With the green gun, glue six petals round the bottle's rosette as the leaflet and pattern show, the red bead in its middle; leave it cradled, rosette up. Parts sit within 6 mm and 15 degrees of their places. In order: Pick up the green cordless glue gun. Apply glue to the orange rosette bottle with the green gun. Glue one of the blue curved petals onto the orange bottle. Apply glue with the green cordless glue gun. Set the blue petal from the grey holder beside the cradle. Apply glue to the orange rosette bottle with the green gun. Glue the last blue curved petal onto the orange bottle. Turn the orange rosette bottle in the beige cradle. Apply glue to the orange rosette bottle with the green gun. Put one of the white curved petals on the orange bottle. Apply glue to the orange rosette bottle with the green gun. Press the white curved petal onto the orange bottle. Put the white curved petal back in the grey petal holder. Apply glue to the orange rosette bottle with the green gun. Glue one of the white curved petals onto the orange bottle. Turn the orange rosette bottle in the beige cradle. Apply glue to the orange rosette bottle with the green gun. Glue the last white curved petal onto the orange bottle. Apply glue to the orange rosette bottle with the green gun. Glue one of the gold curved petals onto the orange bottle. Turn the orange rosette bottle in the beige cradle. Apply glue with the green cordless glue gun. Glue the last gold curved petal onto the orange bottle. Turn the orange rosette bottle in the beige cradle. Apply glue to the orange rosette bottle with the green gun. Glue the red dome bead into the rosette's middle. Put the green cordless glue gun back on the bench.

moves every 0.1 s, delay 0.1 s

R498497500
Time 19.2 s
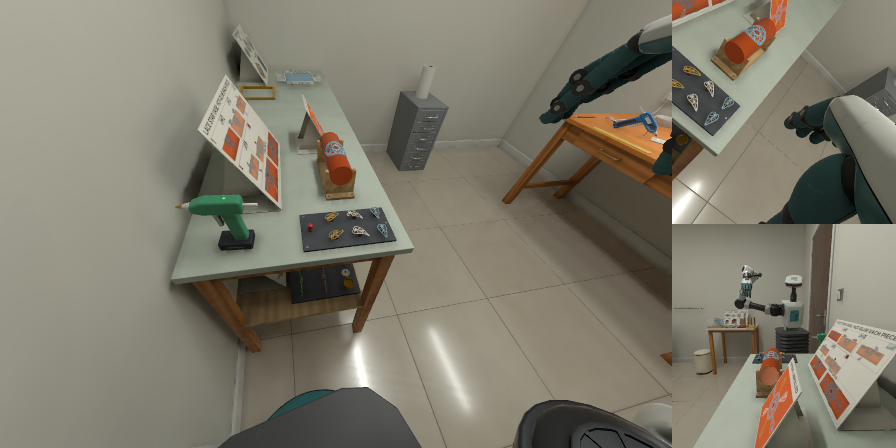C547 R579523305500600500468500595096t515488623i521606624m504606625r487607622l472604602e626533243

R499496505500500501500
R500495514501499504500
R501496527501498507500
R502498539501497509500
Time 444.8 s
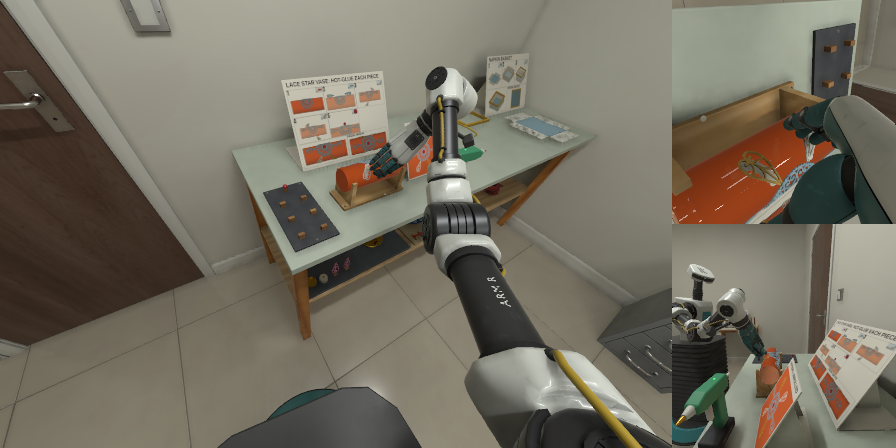C548 R551588395478573564439541432096t515491624i521602626m504603625r487603622l472602604e560571311

R489476501491533504500t500505501i499500500m500501500
R483477502489543505500t500499500i500501500m500499500
R479483502489550505500t500497500
R475491500489553505500t500497499
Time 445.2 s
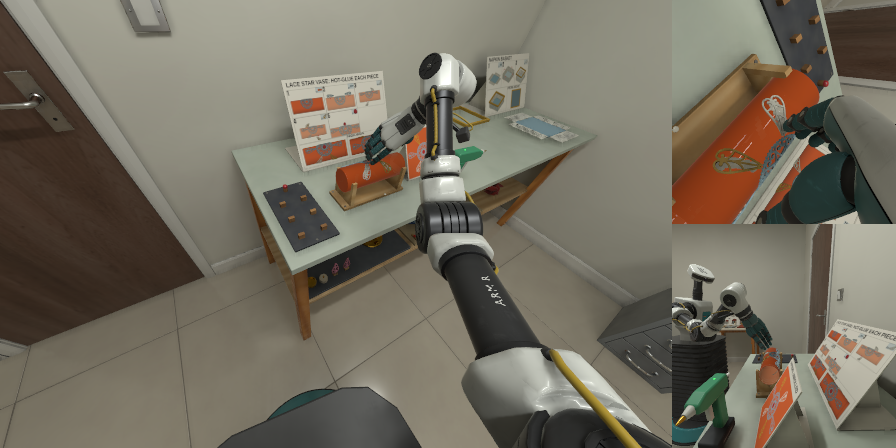C548 R547581396501580560413530462093t515494625i521602625m504603625r487602622l473598606e557572312

R475498497489554505500
R475503495491554507500
R477506495494554509500
R478509498499553511500
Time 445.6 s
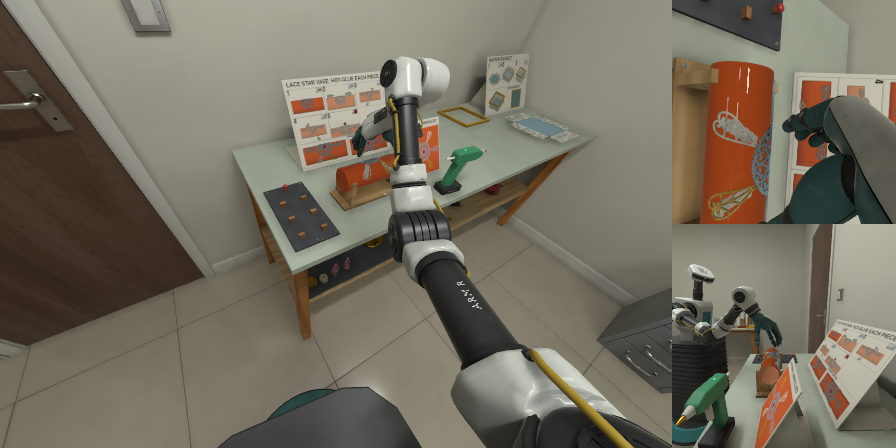C548 R539582394531589535406521528095t515492624i521602626m504602626r487602622l473598606e546577311

R480512502503551512500
R484516504505544511500
R491518504505532508500
R497517503504520505500
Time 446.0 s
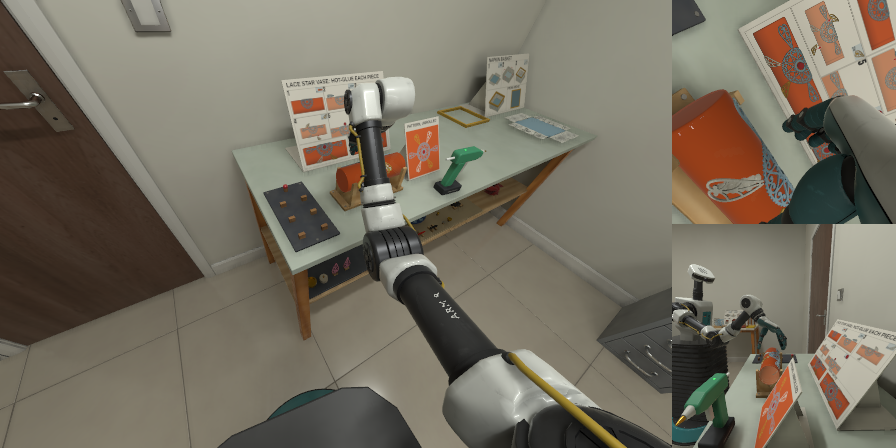C548 R532588395533593516441507580095t515492624i521602626m504602626r487602622l473598606e535585307

R501514501502509503500
R502508500500503501500
hold
hold
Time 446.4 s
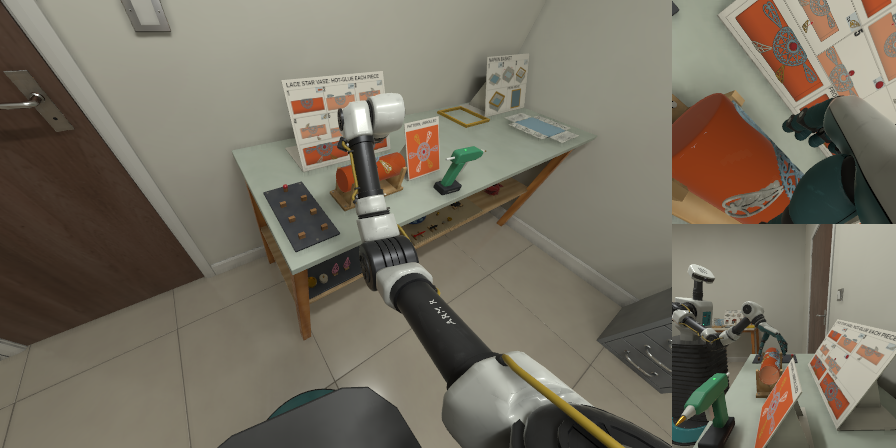C548 R532593396531594514452503588095t515492624i521602626m504602626r487602622l473598606e534590304

hold
R500502499
R502506500
R504511501
R505513502501500500500t500503501i500498500m500496500r500497500l499501500
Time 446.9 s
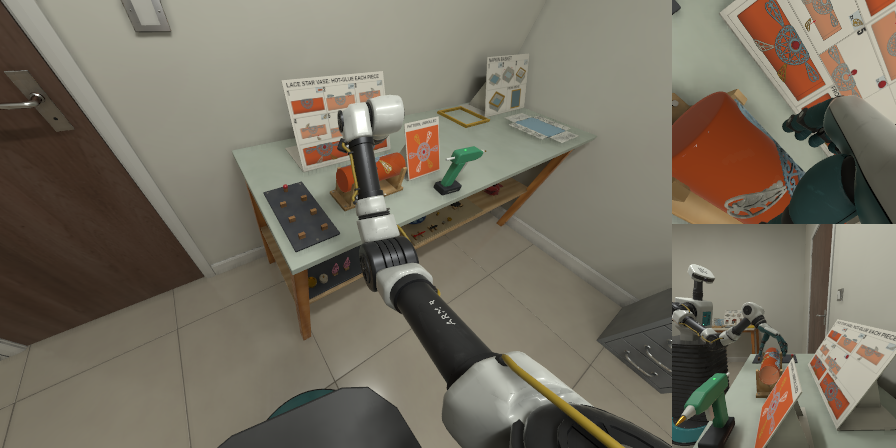C548 R533595396531594514452503587095t515492624i521602626m504602626r487602622l473598606e534590304

R505512502
R503509500t500506501i500497500m500496500r500495500l500496502
R501503500t500504500i500496500m500495500r500495500l500497502
Rr500495500l500497501
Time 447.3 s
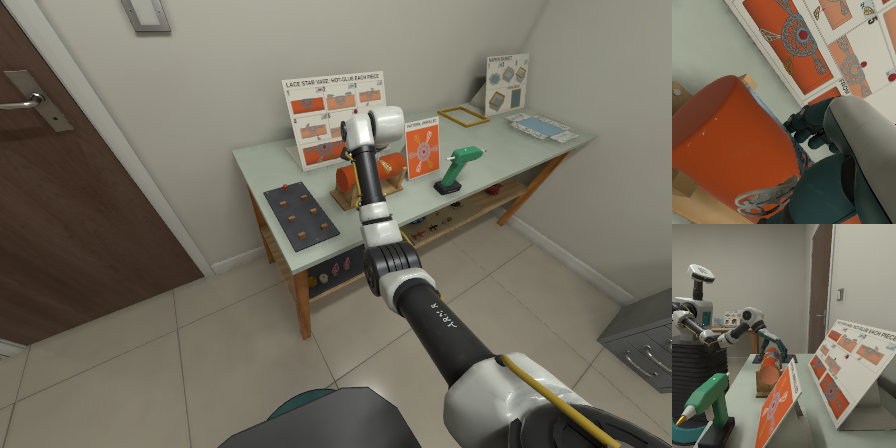C548 R534600397531594514452503588088t515495625i521599626m504598626r487599622l472598606e536593303

Rt500502500i500497500m500495500r500495500l500496502
Rt500503500i500497500m500495500r500495500l500494502
Rt500504500m500495500r500495500l500494501
Rt500498500i500497500m500495500r500495500l500495500
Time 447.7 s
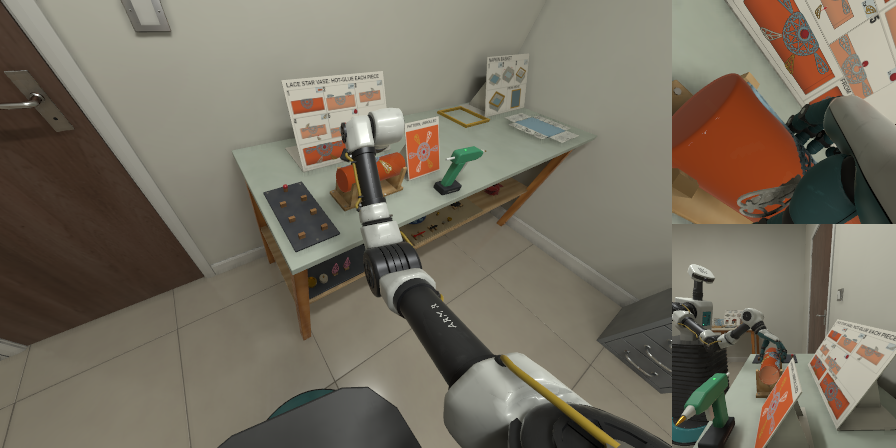C548 R535600397531594515452503587080t515499625i521594626m504592625r487592622l472591609e536593303

Ri500497500m500495500r500495500l500496500
Rm500500499r500495500l500496500
R500498498i500497500m500501500r500495500l500495500
Rt500499500r500495500l500495500
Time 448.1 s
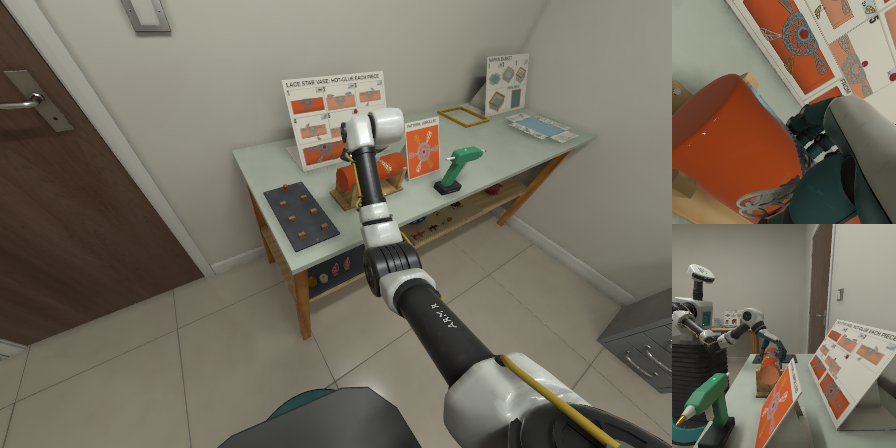C548 R535600397531594515452503587078t515497625i521591626m504589625r487586622l473584609e536593303

Ri500497499r500501500l500496500
Ri500497500r500501500l500495500
Rt500502500i500501500m500499500r500499500l500506500
Rt500509501i500497500m500497499r500499500l500509500
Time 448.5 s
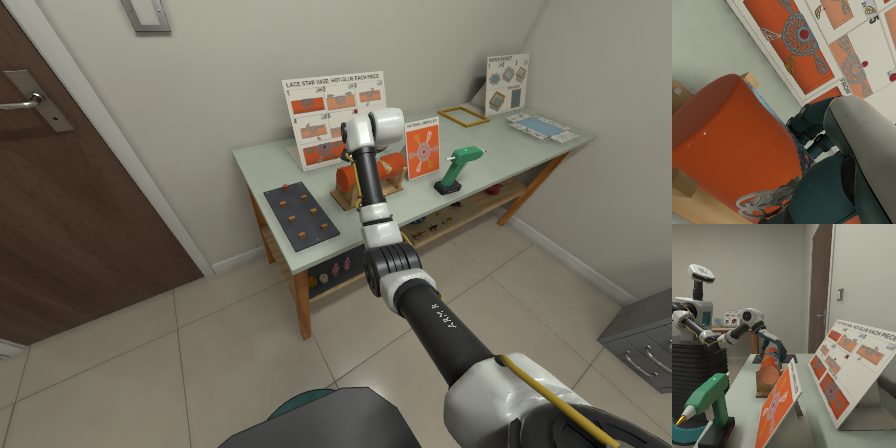C548 R535600397531594515452503587079t515496625i521589625m504590625r487586622l473578609e536593302

Rt500516501i500493500m500496499r500498500l500509500
Rt500516501i500492500m500495499
Rt501516501i500491500m500494500r500497500l500499500
R499498499501499500500i500490500
R500498498504499502500
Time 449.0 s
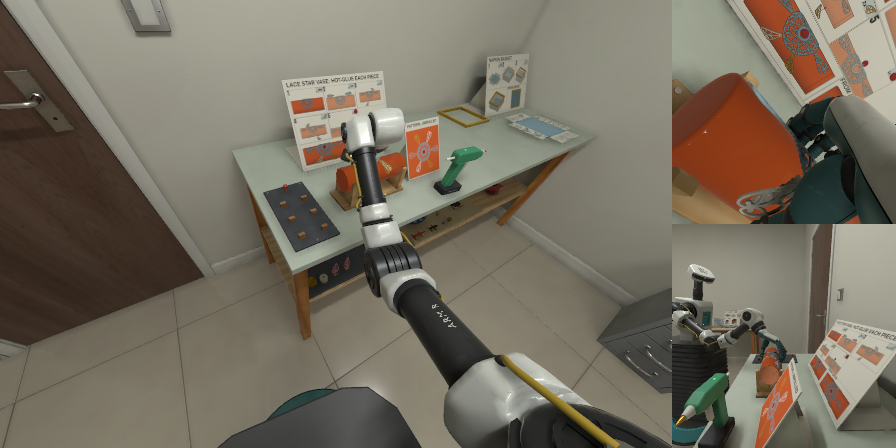C548 R535600397531594515452503587073t515500625i521588625m504589625r487586622l472587609e536593302

R501498497507500504500
R502498496513500508500t499516501
R502499495519500511500
R502499494523500513500
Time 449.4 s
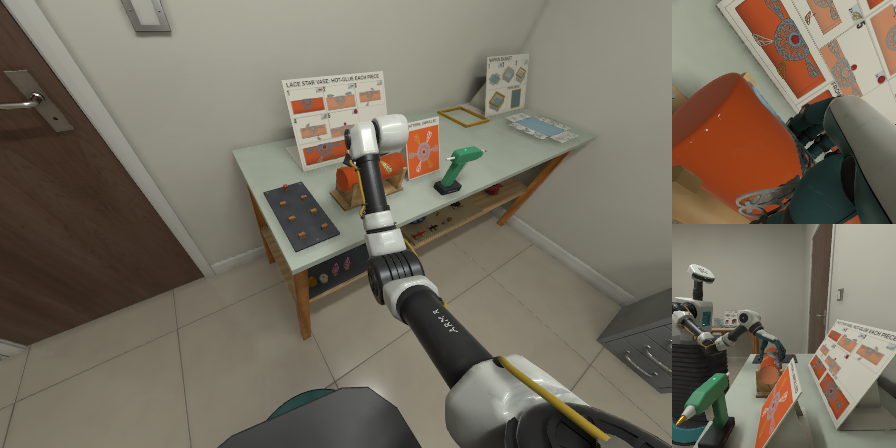C548 R535600397526593524451492587073t516500625i521588625m504588625r487586622l472585609e540598299

R502499494524500514500
R502500494525500515500
R502501494525500515500
R502501494525500514500
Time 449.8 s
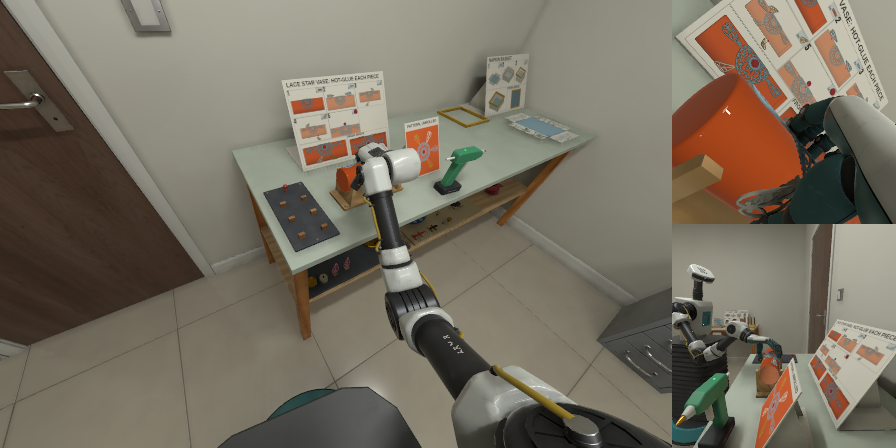C548 R535600397510584553456456578073t515500625i521588625m504588625r487586622l472585609e550613287

R502501495523500513500
R501501496517500510500
R500501497512500507500
R500500498506500504500
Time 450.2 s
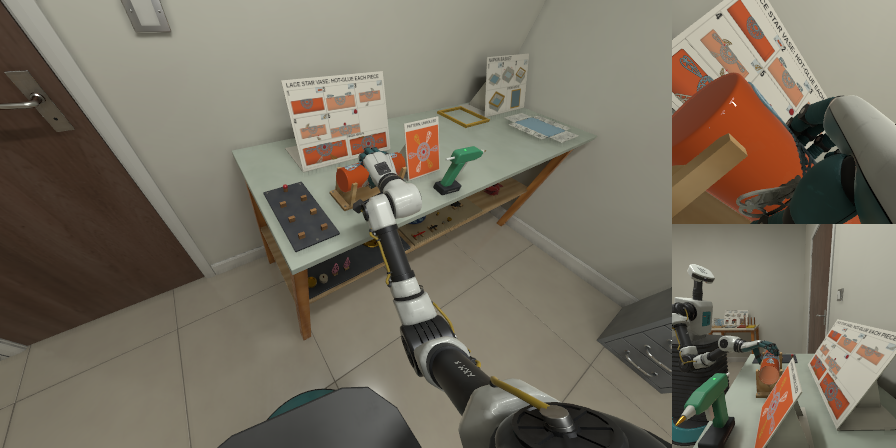C548 R535600396497565576466428561073t515500625i521588625m504588625r487586622l472585609e558621275

hold
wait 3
Rt500508501i500495500m500497500r500498500
Rt500499500i500499500m500499500r500499500
Rt500498500i500502500m500502500r500502500l500502500
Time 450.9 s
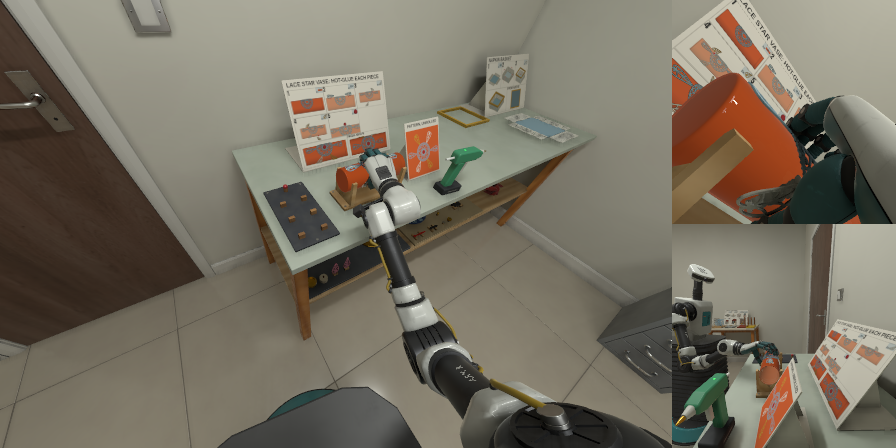C548 R536600396495561579468424557075t515498625i521589625m504589625r487586622l472585609e558622273

Rt500496500i500504500m500504500r500505500
Rt500492499i500513500m500515500r500517500l500513496
Rt500492498i500514499m500515500r500514500l500515494
Rt500497499i500509499m500510499r500511499
Rm500502500
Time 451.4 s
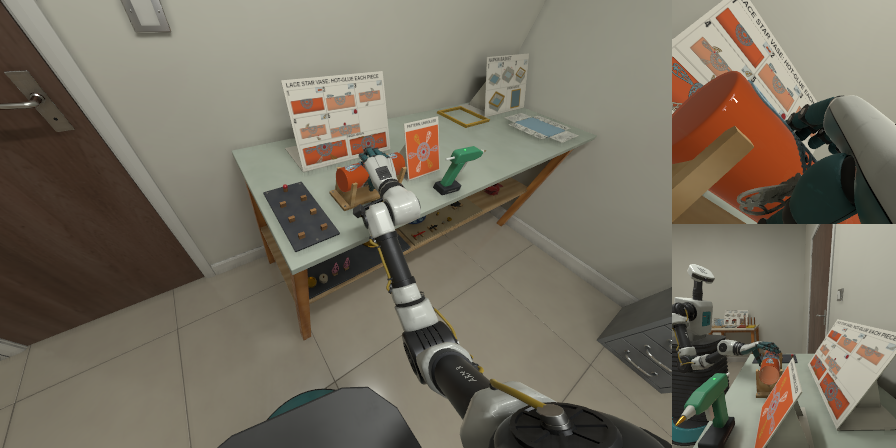C548 R536601396495561579468424557096t515491624i521603625m504603626r487601622l472599605e558622273

R499496497m500499500
R499494493t500499500
R500490488
R501485482
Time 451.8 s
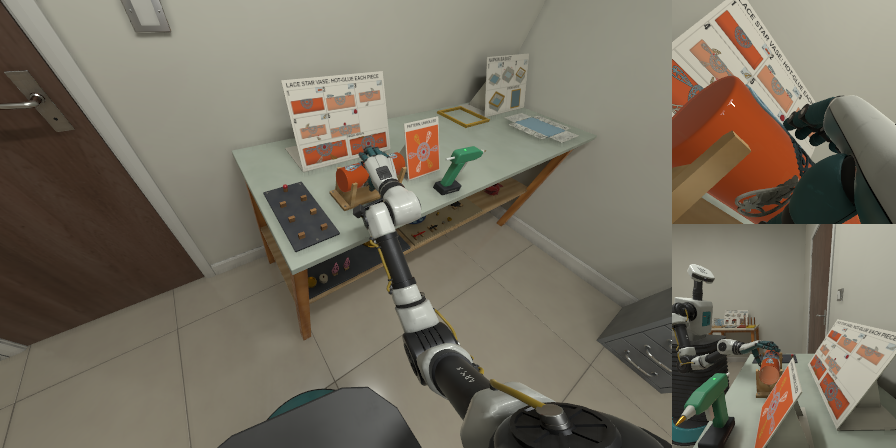C548 R535600394495561579469424557096t515490624i521604625m504603625r487604621l473599605e559622272

R501484481
R501487484
R500492490
hold
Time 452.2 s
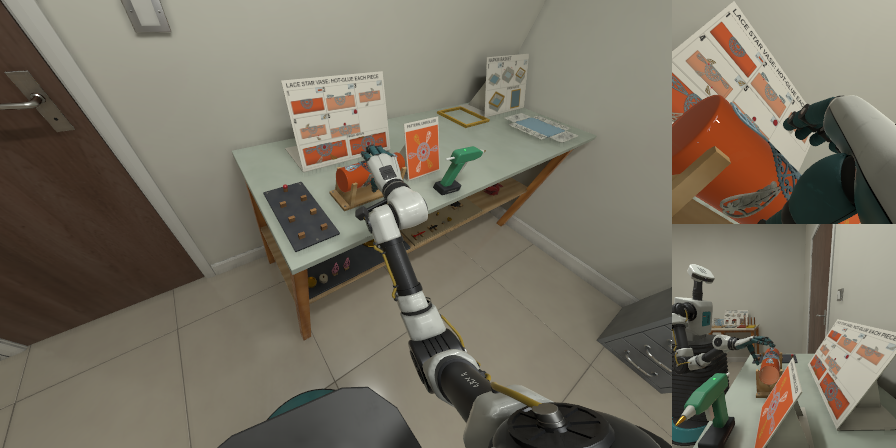C548 R536595388495561579469424557096t515490624i521604625m504603625r487604621l473599605e561623270

hold
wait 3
R500497500
hold
hold
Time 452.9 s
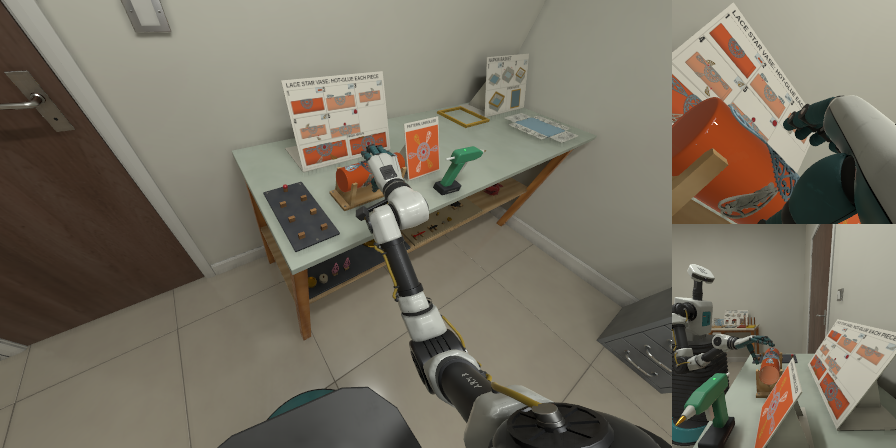C548 R536594388495561579469424557096t515490624i521604625m504603625r487604621l473599605e562623269

hold
R503495496500500501500t500506501i500493501m500494500r500493500l500495502
R509491493499502504500t500512501m500488500r500488500
R523486493497505510500i500494500r500494500l499496502
R537483495495509517500t500503500i500496500m500495500r500495500
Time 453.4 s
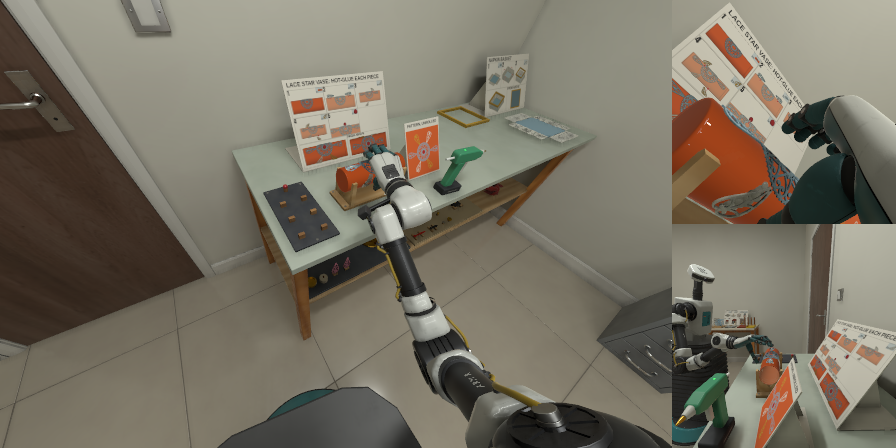C548 R538593387494561579471424557086t515496625i521598626m504597625r487597621l473593608e564622269

R550482499493513523500t500502500i500496500m500498500
R557483502493515527500t500500499i500499500l500501500
R561482504494517529500i500497500
R562482505495519530500t500503500m500498500
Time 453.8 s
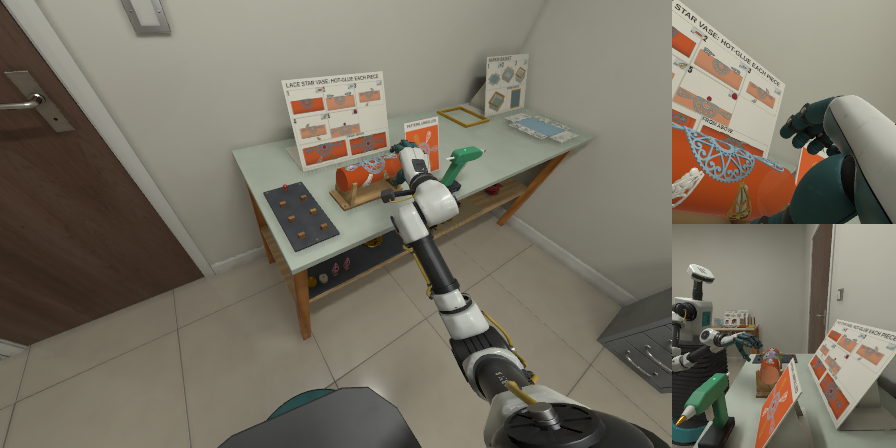C548 R555587386488565575502425566076t515502625i521593626m504592625r487593621l472593608e584614269

R562483504497521531500t500501500m499500500
R561485504499522531500m500501500
R564490505502524533500t500499500m500501500
R568496508505527535500
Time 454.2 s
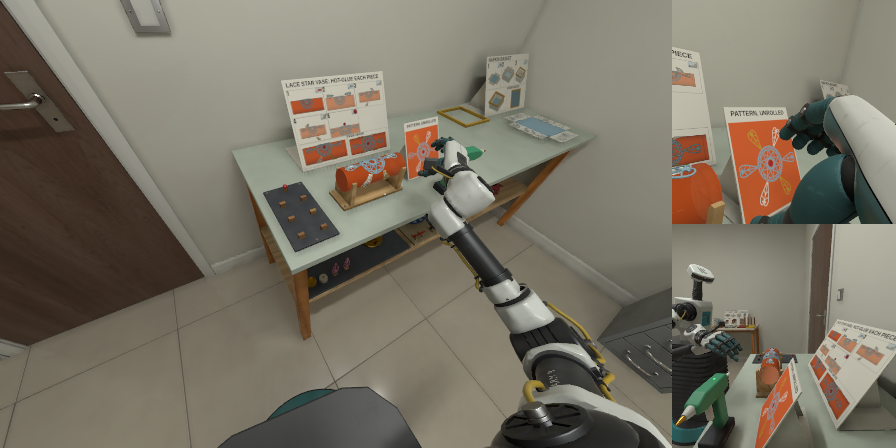C548 R580581388481562576549439562073t515503624i521591626m504591625r487592621l472593608e604598267

R570507511507527539500
R565519513507524542500
R552527514506519539500
R537531514505514533500
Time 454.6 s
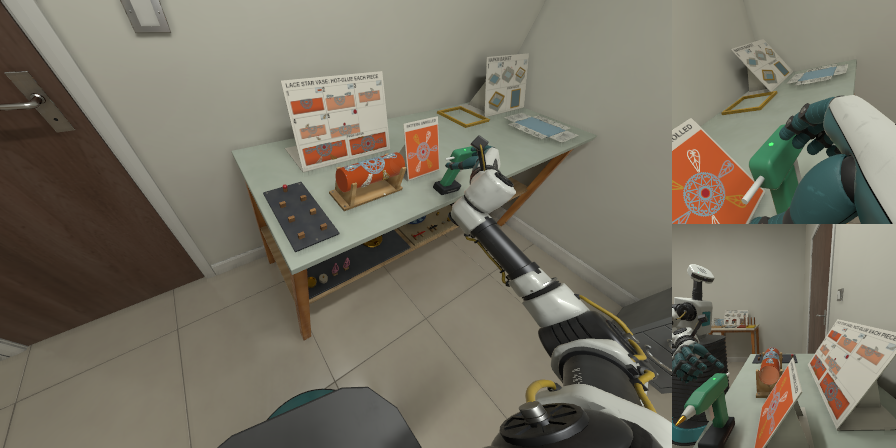C548 R607583393482545587590472534074t515502624i521591626m504591625r487592621l472593608e609591267

R520526512504508522500
R507518508502504511500
R500508504
R499502501500500501500
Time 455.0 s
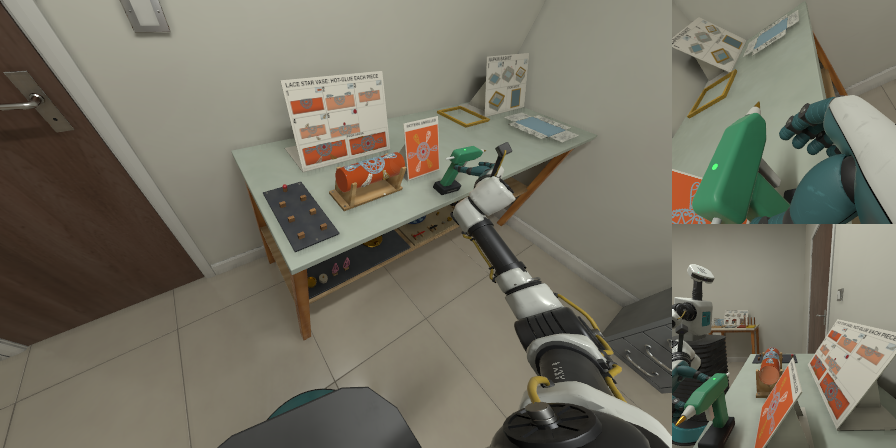C548 R617594398480534592598502520074t515502624i521591626m504591625r487592621l472593608e603597270

hold
hold
hold
R498499500500501500500
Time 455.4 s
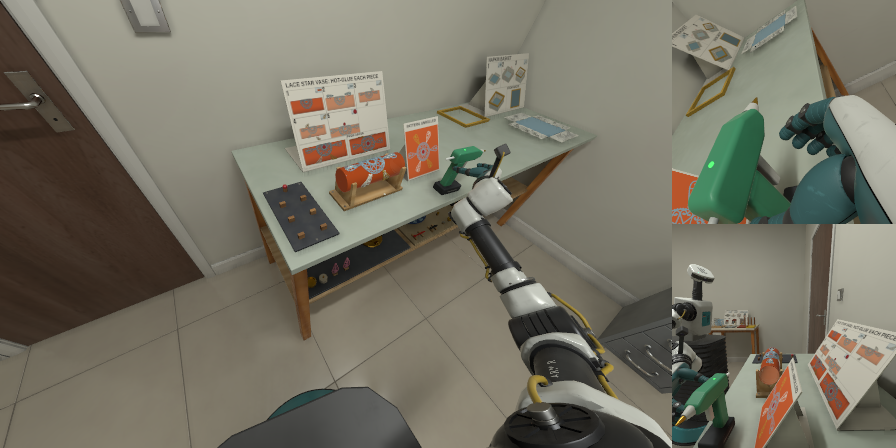C548 R617595399480534592598503520074t515502624i521591626m504591625r487592621l472593608e602597271

R497500503
R497502506500501500500
R496503509499501500500
R496504510
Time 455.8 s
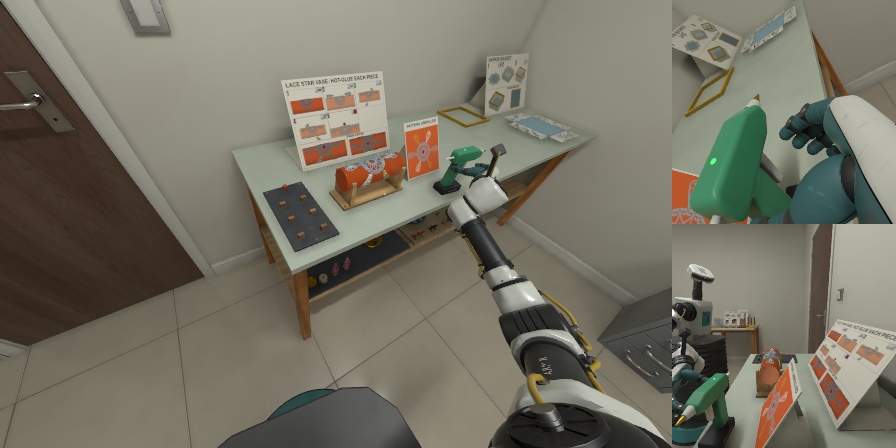C548 R617596401481534592598503519074t515502624i521591626m504591625r487592621l472593608e597600274

R496503511
R496503512
R496503512
R496502510
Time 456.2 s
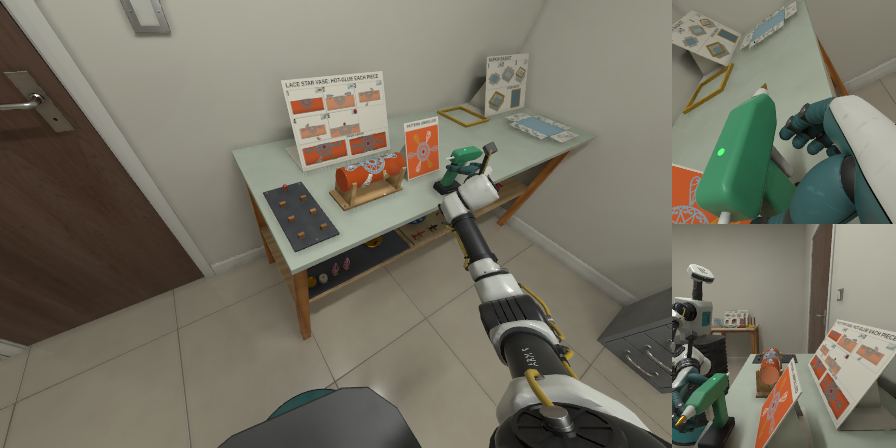C548 R616598406481535592598504519074t515502624i521591626m504591625r487592621l472593608e592601279

R497501507
hold
hold
hold
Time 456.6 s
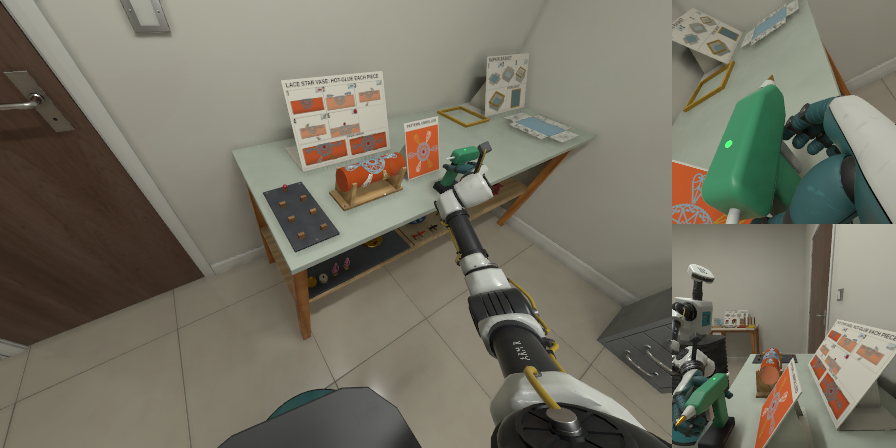C548 R615599409481535592598504519074t515502624i521591626m504591625r487592621l472593608e588601282

Rt500505500i500496500m500495500r500494500l500491501
hold
Rt500505500i500496500m500495500r500494500l500493501
Rt500505500i500496500m500495500r500494500l500494500
Rt500499500i500496500m500495500r500495500l500494500
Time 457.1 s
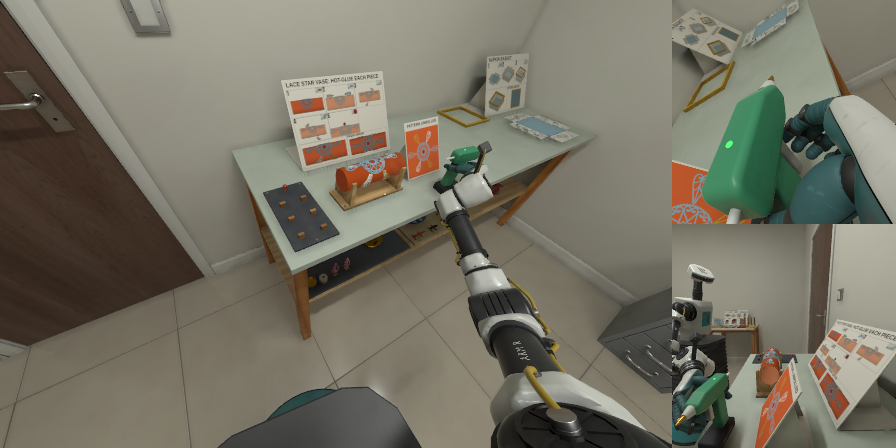C548 R615599409481535592598503519066t515506624i521587626m504586625r487586621l472584609e588601282

Rt500499500i500496500m500495500r500495500l500495500
Ri500495500m500495500r500495500l500494500
Ri500495500m500495500r500495500l500494500
Ri500495500m500495500r500495500l500495500
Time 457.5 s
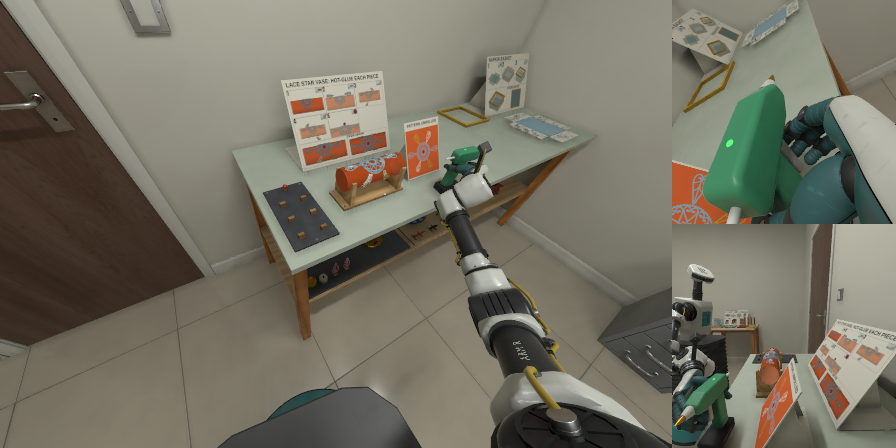C548 R615599409481535592598504519060t515506624i521581626m504580625r487579621l472576609e588601282

Ri500495500m500495500r500495500l500495500
Ri500495500m500495500r500495500l500495500
Ri500495500m500499500r500495500l500495500
Ri500494500r500496500l500495500
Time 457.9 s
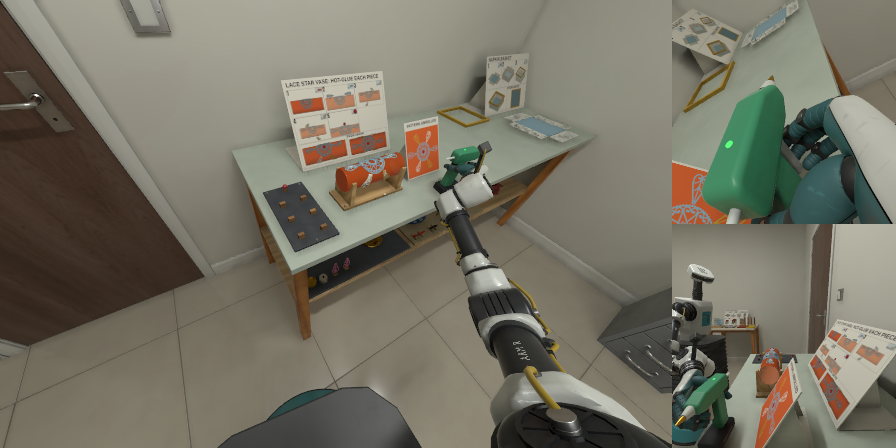C548 R615599409481535592598503519055t515505624i521575626m504575626r487573621l472569609e588601282

Rt500504500i500499499m500499499r500497500l500502500
Rt500507500i500498499m500498499
hold
Rm500498500r500498500
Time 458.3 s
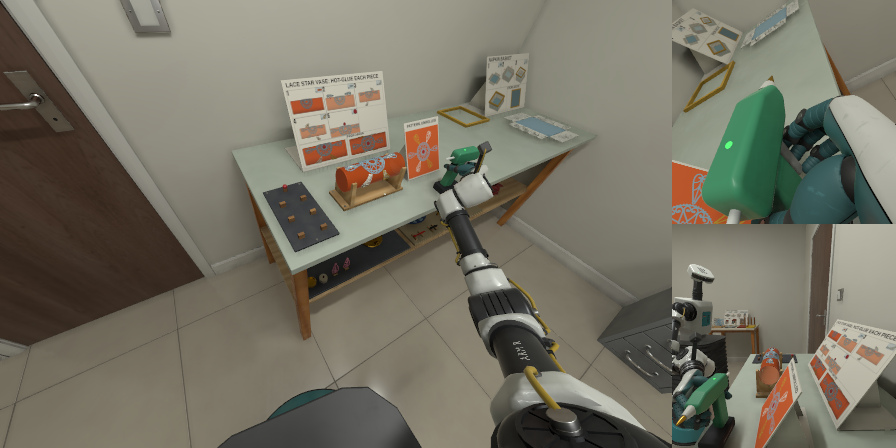C548 R615599409481535592598504519053t515506624i521574625m504574625r487570621l472570609e588601282

Ri500497500
Rm500498500
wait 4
R500497498
hold
hold
hold
R499495498
R499492498
R500486499
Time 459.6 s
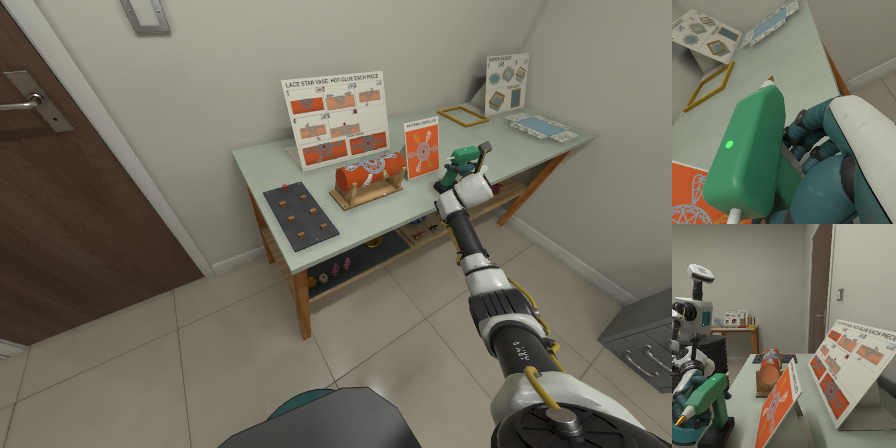C548 R615599408481535592598504518051t515507624i521573625m504573625r487569621l472570609e588601282

R499481498
R493476496500499501500
R484474493498497502500
R470477488496493504500
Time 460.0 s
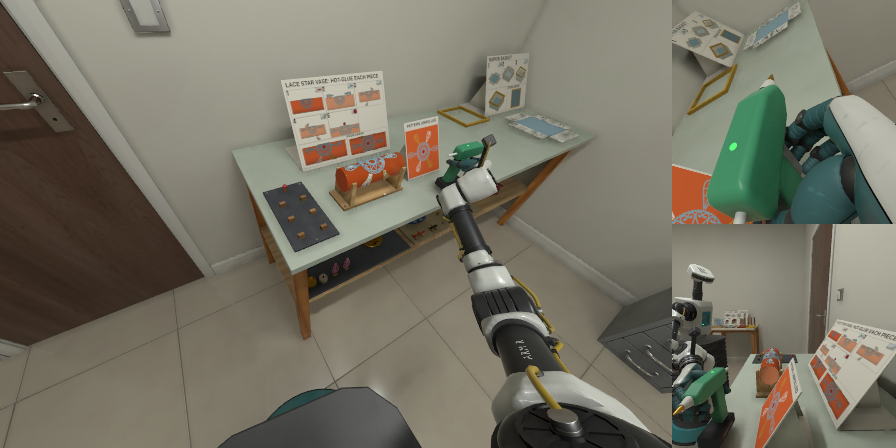C548 R614594408481535592598504519051t514507624i521573625m504573625r487569622l472571609e589600282

R458482483494489506500t502505500i500499500
R450488479493487507500
R447489477492485507500
R445491476491484507500
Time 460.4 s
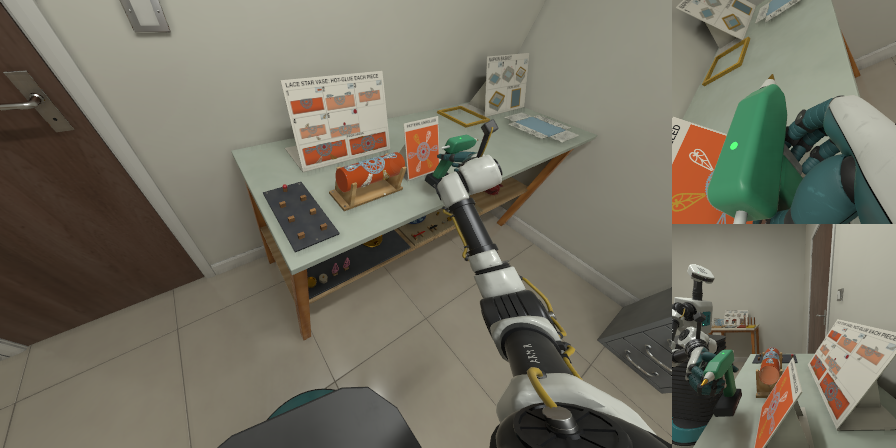C548 R599587403467539586595513530051t514508624i521573625m504574625r487569622l472571609e593599280

R445490476490483507500
R446490475490482507500
R446490475491481507500
R446491475491481507500
